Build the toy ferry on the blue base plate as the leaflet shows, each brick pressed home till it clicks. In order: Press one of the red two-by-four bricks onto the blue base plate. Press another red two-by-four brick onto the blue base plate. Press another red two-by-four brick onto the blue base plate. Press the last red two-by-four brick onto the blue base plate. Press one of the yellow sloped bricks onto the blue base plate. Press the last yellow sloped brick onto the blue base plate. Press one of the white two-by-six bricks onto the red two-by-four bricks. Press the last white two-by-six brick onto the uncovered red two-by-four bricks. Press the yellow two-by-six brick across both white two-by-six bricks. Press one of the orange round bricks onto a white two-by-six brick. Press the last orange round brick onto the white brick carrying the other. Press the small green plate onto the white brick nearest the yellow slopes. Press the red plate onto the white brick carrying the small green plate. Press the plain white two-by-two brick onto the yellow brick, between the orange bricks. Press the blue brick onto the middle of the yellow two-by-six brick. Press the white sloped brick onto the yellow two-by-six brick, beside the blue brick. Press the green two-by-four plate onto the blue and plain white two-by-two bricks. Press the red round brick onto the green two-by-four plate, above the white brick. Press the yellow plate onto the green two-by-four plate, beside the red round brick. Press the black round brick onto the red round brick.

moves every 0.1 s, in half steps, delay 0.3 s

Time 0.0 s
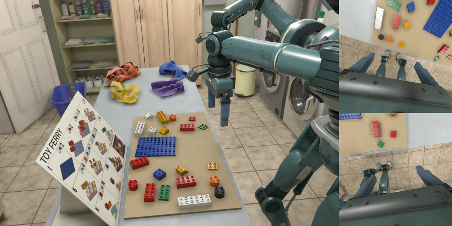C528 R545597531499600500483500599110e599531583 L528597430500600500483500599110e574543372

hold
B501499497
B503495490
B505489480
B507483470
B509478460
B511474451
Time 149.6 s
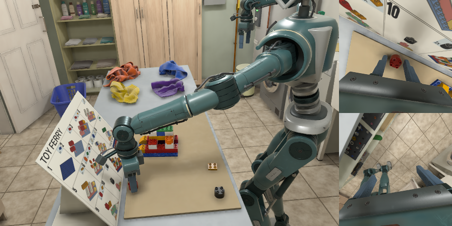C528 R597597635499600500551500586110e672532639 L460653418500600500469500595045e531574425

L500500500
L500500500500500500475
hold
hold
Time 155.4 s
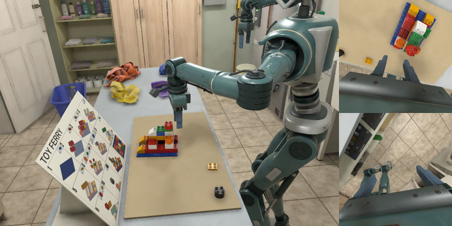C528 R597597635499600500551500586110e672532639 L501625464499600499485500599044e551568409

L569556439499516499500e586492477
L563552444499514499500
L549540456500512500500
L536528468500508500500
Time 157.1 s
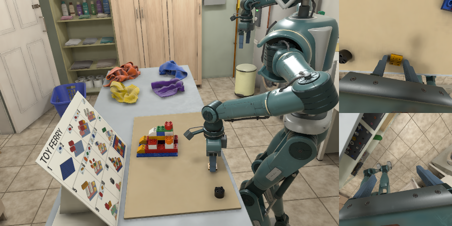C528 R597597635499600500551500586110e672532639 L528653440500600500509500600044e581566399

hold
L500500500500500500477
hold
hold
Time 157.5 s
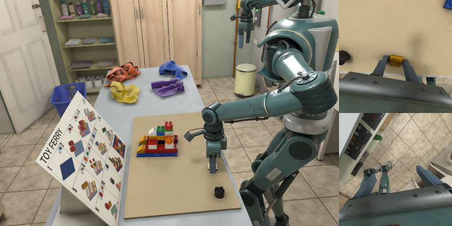C528 R597597635499600500551500586110e672532639 L528654440500600500509500600044e580566399

hold
hold
hold
L499488501
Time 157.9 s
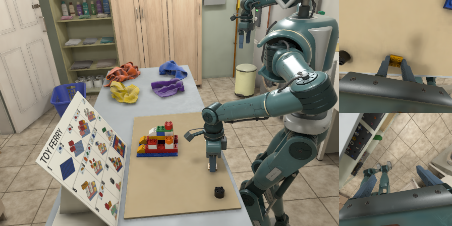C528 R597597635499600500551500586110e672532639 L528654440500600500509500600031e580566399

L499466501
L488446511
L469434525501498499500e487510501
L447432539
L432440550500498500500
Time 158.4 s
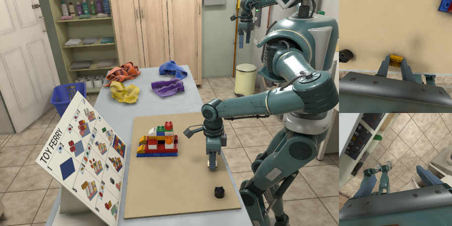C528 R597597635499600500551500586110e672532639 L528650441500600500509500600031e581565399

L426448555500496500500
L424450557
L423452558500498500500
L422452559499498501500
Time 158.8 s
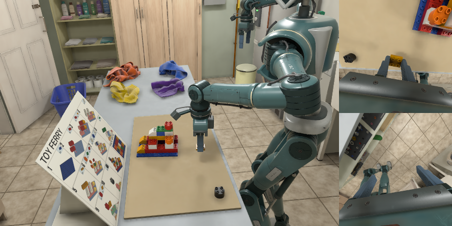C528 R597597635499600500551500586110e672532639 L518638448500600500508500600031e573567400

L423452561499496501500
L422452559
L424462557500498500500
L429480553500498500500
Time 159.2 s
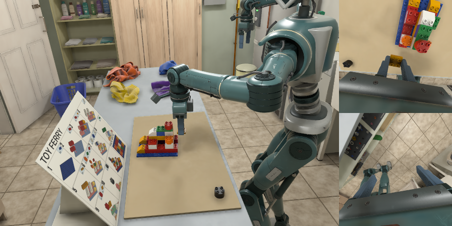C528 R597597635499600500551500586110e672532639 L501628460500600500505500600031e554568407

L444504542e448496544
L466526525501498501500e472498525
L487530509e488502508
L499518501e497504500
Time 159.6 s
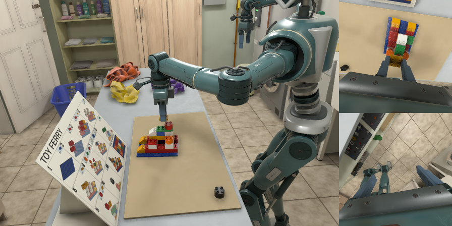C528 R597597635499600500551500586110e672532639 L484620473501600500503500600031e537568419

Le499500499
hold
hold
L500518500495500497500
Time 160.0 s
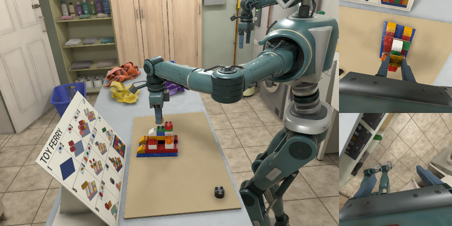C528 R597597635499600500551500586110e672532639 L481624475500600500502500600031e533568422

L500536500492500494500
L500538500493500495500
L501528499
L504516496
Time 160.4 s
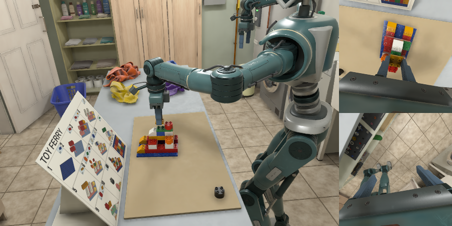C528 R597597635499600500551500586110e672532639 L481627475502600498503502600031e533568423

L506508495
L505506493503500503500
L503508495507500505500
L502520496
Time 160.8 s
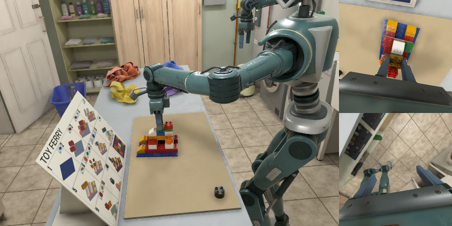C528 R597597635499600500551500586110e672532639 L481632475503600496503504600031e531569424

L502530496
L502530496
hold
L502516496
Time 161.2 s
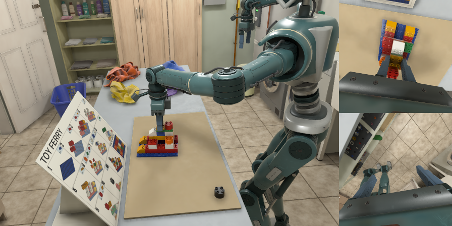C528 R598597635499600500551500586110e672532639 L481632475499600500503500600031e533569422

L502504496
L502502496
hold
hold
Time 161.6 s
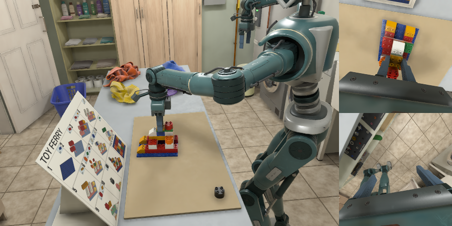C528 R598597635499600500551500586110e672532639 L481632475499600500503500600031e533569422

hold
L501502499499498499514
hold
hold
hold
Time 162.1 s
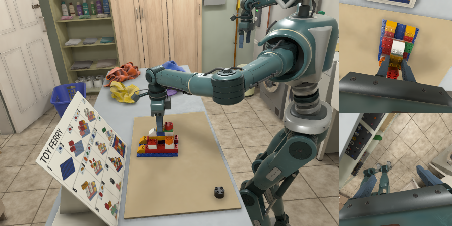C528 R597597635499600500551500586110e672532639 L481632474500600500503500600031e534569422

L500494500
L500478500
L502458496
L515450478500498500500
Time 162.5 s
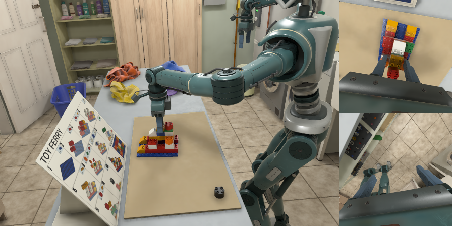C528 R597597635499600500551500586110e672532639 L482633474500600499502501600045e533569422

L531456454500496500500
L545484433500492500500
L553512424500488500500
L557530420500486500500
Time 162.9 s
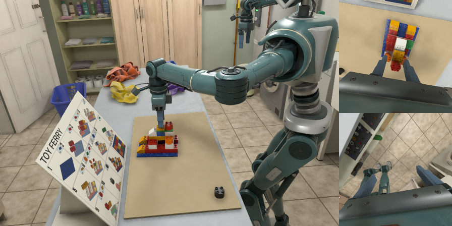C528 R597597635499600500551500586110e672532639 L484624471500600499501501600045e535568420

Re500502500 L556532418500488500500e583506452
L556534418500488500500
L556534421501488499500
L557534420500486497500
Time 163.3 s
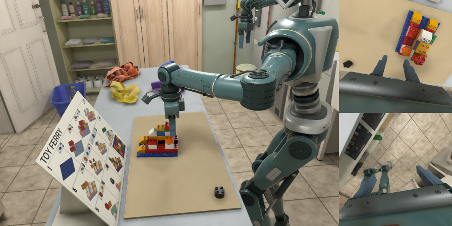C528 R597597635499600500551500586110e672532639 L495627455500600499493500600045e550567409

L556532418500486500500
L554532420500488500500e585498481
L554534420500488500500e580502488
L554534420500488500500e577498493
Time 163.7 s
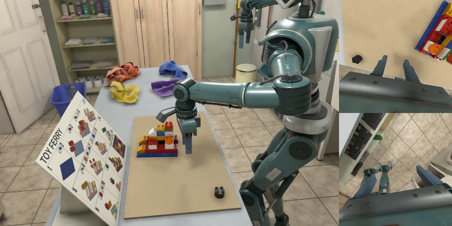C528 R597597635499600500551500586110e672532639 L507634438500600500483500599045e568568402

L554532420500488500500e572496497
L551530425500488500500e562496501
L545528433500488500500e551500503
L536522447499492499500
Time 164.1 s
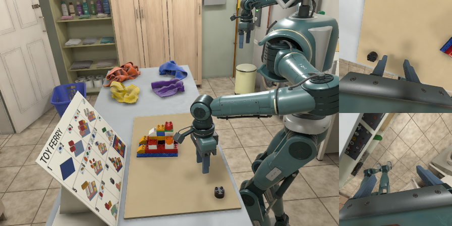C528 R597597635499600500551500586110e672532639 L519641421500600500475500597045e586567399

L525516462497494500500
L514508480
hold
hold
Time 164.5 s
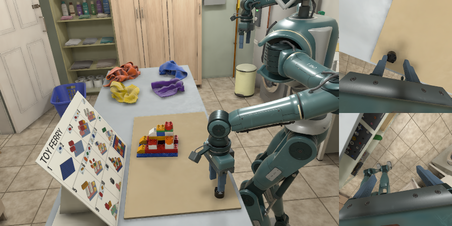C528 R597597635499600500551500586110e672533639 L528646409500600500468500595045e597567399

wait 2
L499508501
L497516500500502500500
L499528499
L500534500
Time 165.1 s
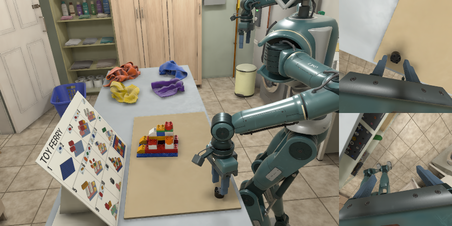C528 R597597635499600500551500586110e672532639 L529647407500600499467501594045e599566399

L500528500
L500516500e497508497
Le501508501
hold
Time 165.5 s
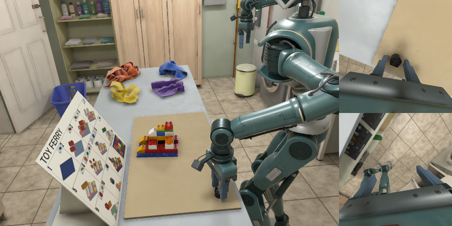C528 R597597635499600500551500586110e672532639 L529651407500600499468501595045e597567399

hold
L500500500500500500475
hold
hold
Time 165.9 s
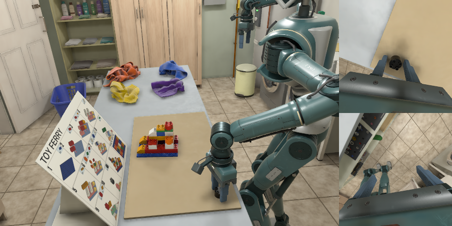C528 R597597635499600500551500586110e672532639 L529654407500600499468501595045e596568399

hold
L499496501
L497478505
L494458514
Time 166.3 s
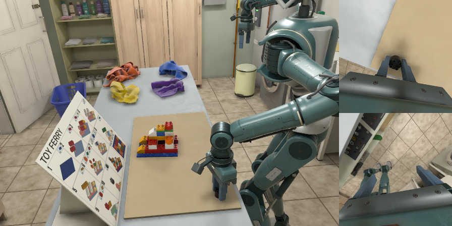C528 R597597635499600500551500586110e672532639 L529654407500600499468501595031e596568399

L479448537501502499500
L467448562e473498497
L456452580500504500500e453508499
L450458585500504500500
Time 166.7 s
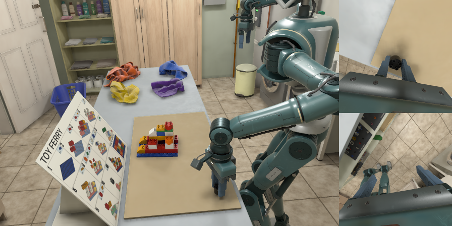C528 R597597635499600500551500586110e672532639 L528649408500600499468501595031e597567399

L448462589500504500500
L448462592500504500500
L449462591500504500500
L451460589501504499500
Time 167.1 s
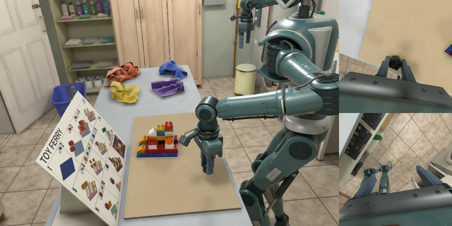C528 R597597635499600500551500586110e672532639 L520639423500600500470500595031e588567399

L448460589501504499500
L448462589500504500500
L448462589500504500500
L450464588501504501500
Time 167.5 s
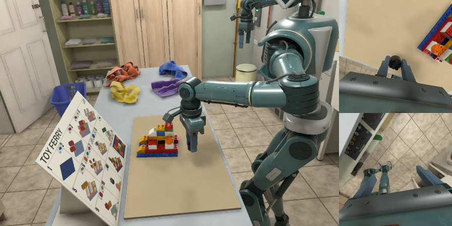C528 R597597635499600500551500586110e672532639 L509631442500600500473501596031e570567401

L451472584501504501500
L456482577
L468502558500502500500
L480518534
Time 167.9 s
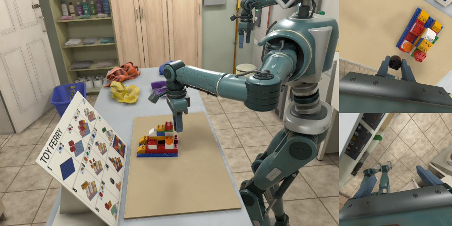C528 R597597635499600500551500586110e672532639 L497623461500600500475500597031e550567409

L491518514
L498508504
hold
hold
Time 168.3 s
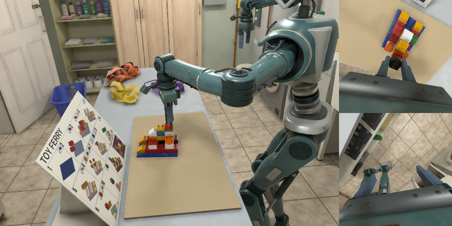C528 R597597635499600500551500586110e672532639 L490623473500600500477500597031e539568417

L500510500502500506500
L500518500505500509500
L497516503
L494508505
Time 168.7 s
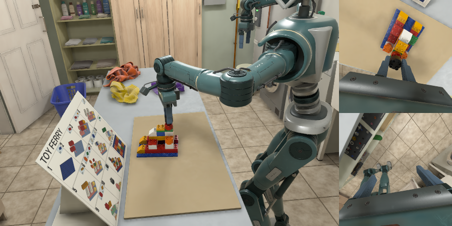C528 R597597635499600500551500586110e672532639 L490624474500600500477500597031e538568417

L494506505497500497500
L497508503495500494500
L497518503496500496500
L499528501
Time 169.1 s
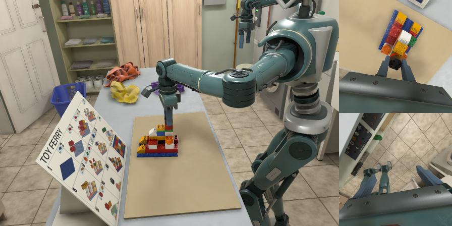C528 R598597635499600500551500586110e672532639 L489626474496600502477497597031e539569416

L499530501
hold
L499516501
L499504501
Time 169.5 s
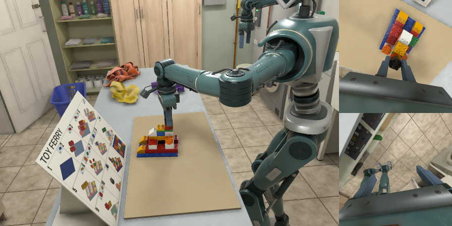C528 R598597635499600500551500586110e672532639 L489627474499600499477500597031e537569418

L499500501
hold
hold
L499500501500500500513
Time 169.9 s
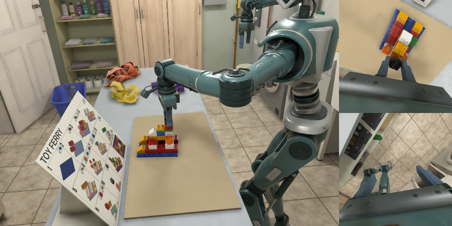C528 R598597635499600500551500586110e672532639 L489627474499600499477500597031e538569418

hold
hold
hold
L500498500500500500536
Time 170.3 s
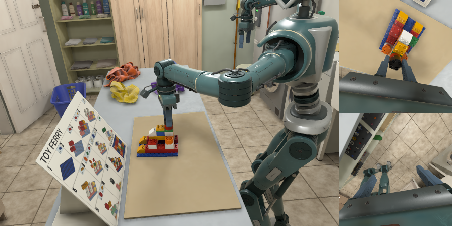C528 R597597635499600500551500586110e672532639 L489627474499600499477500597038e537569418

L500482500
L501460499
L506438500
L510426499e501484499
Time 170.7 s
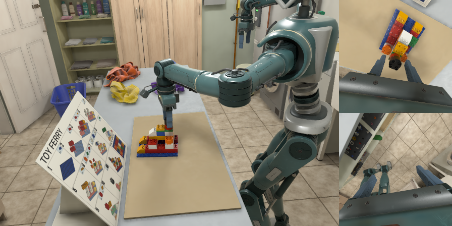C528 R597597635499600500551500586110e672532639 L489627474499600499477500597052e537569418

L516422499
L518430500500502497500
L518444500
L513458499
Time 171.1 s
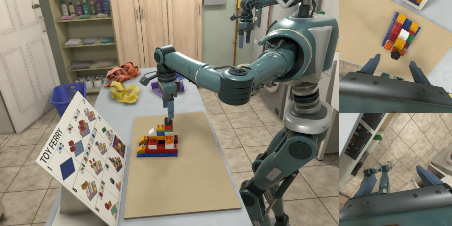C528 R597597635499600500551500586110e672532639 L490613474499600499476500597080e538567418

L508480500
L503494500
hold
hold
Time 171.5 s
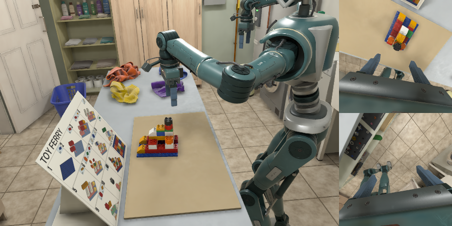C528 R597597635499600500551500586110e672532639 L494602474500600500477500597080e538565418

hold
hold
hold
hold
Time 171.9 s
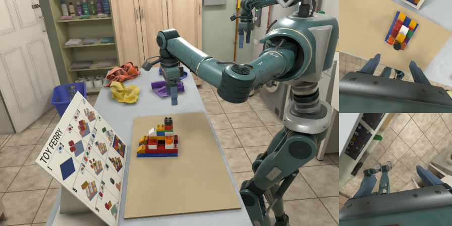C528 R597597635499600500551500586110e672532639 L494602474500600500477500597080e538565418

hold
hold
hold
hold
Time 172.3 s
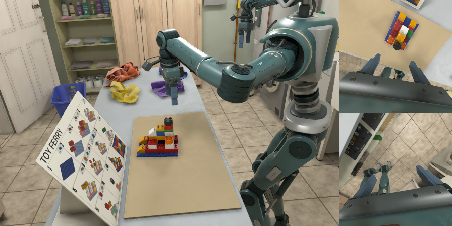C528 R597597635499600500551500586110e672532639 L494602474500600500477500597080e538565418

hold
hold
hold
hold
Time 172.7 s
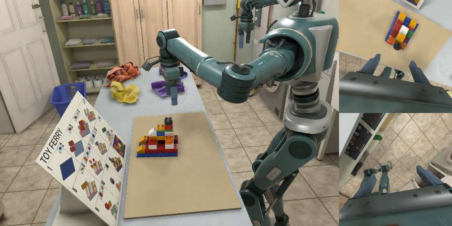C528 R597597635499600500551500586110e672532639 L494602474500600500477500597080e538565418

done
